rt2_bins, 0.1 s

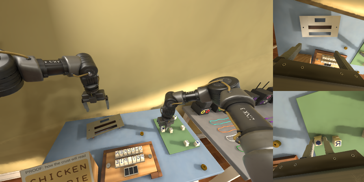R 526 -303 35, 0 0 -100, 2 -100 0, 31. L 597 139 263, 0 0 -100, 0 -100 0, 110. Base. Camera 138 -17 659, 83 -16 -54, -19 -98 0

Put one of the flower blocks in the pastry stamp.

0 128 128 128 128 128 128 255 128 128 128 128 128 128 0 128 128 128
